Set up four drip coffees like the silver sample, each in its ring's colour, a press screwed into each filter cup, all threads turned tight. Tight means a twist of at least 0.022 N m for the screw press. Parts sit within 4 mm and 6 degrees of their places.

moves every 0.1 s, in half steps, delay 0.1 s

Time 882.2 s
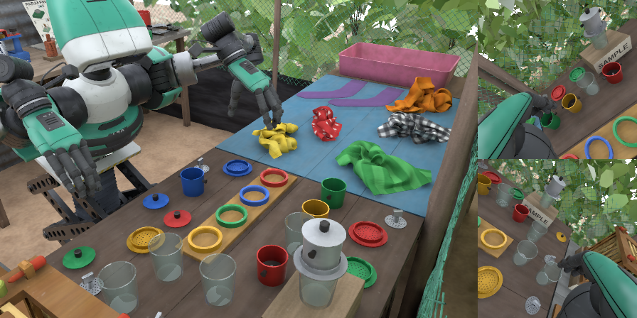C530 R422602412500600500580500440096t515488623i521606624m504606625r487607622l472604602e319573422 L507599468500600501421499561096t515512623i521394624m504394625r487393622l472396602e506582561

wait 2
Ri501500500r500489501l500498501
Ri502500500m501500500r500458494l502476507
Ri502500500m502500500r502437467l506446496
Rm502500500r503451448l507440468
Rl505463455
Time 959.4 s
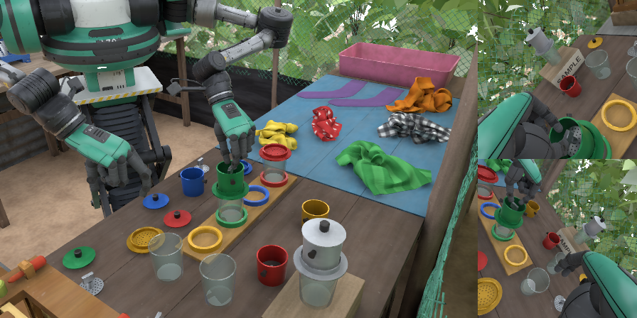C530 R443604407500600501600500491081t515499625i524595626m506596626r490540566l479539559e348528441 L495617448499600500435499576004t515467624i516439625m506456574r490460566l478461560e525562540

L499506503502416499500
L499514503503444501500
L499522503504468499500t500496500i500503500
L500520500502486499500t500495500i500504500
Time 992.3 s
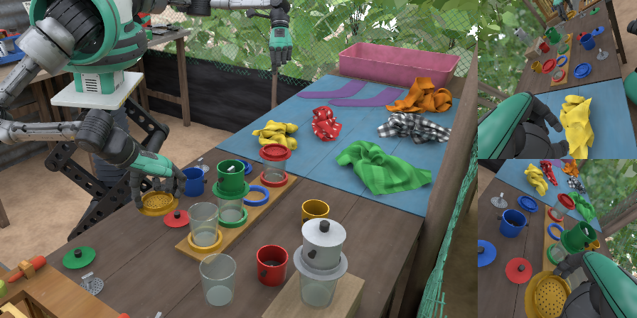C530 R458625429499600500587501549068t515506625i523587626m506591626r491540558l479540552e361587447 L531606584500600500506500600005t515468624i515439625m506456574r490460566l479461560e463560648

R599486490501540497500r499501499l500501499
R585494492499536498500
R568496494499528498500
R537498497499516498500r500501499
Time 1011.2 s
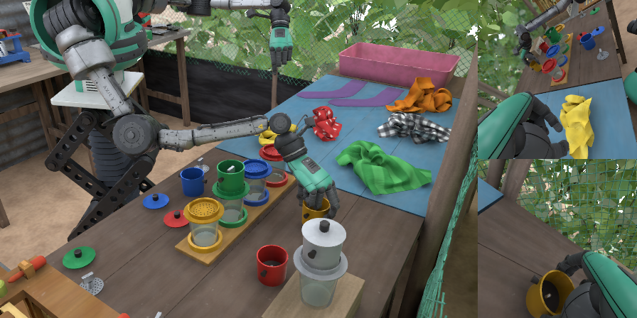C530 R546642442500600499575499434057t516511625i523584626m506584625r490540562l479540556e441602458 L531606584500600500506500600005t515468624i515439625m506456574r490460566l479461560e463560647

R437434451501466502500t500513499r500500497l500501498
R429442446500466500500
R424448447502466499500r500501497l500500498
R421450449503466501500
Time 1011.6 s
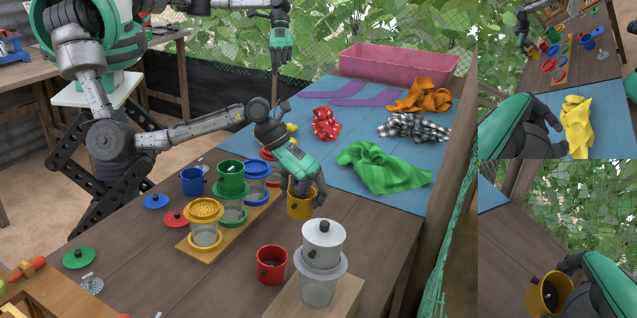C530 R533628433500600499588500453057t515511625i524583625m506583625r490540559l479541554e429601445 L531606583500600500506500600005t515468624i515439625m506456574r490460566l479461560e463560647

R416450459501466502500l500501498
R412450472501466502500
R408450484501466502500r499501499l500501499
R406452495501466502500
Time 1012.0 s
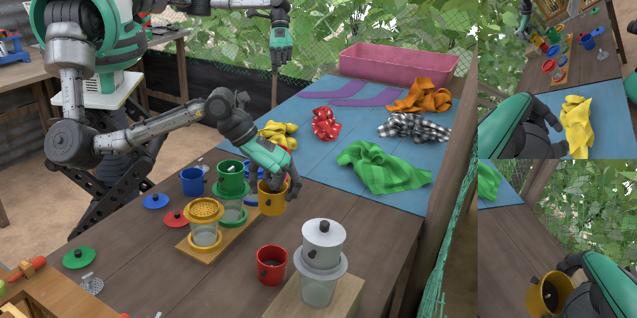C530 R516618424500600500597500477057t515511625i524583625m507583625r491541557l478542552e412597435 L531606583500600500506500600005t515468624i515439625m506456574r490460566l479461560e463560647

R406454507501466502500
R406458514501466502500
R404474518501466502500
R406494517501468502500
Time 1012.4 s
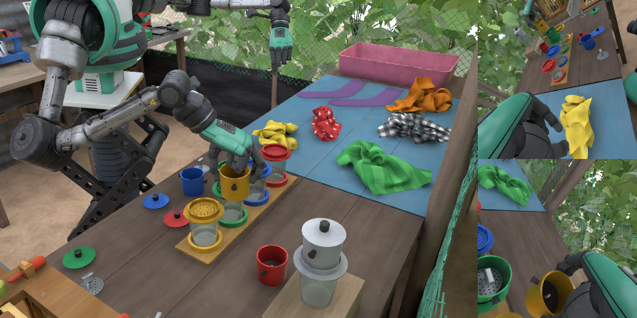C530 R495608425501600499600499501057t515511625i524583625m507583625r490542556l478542551e396595434 L531606584500600500506500600005t515468624i515439625m506456574r490460566l479461560e463560648

R431524512501472502500
R464544507502478503500
R487534502
R497512499501496502500
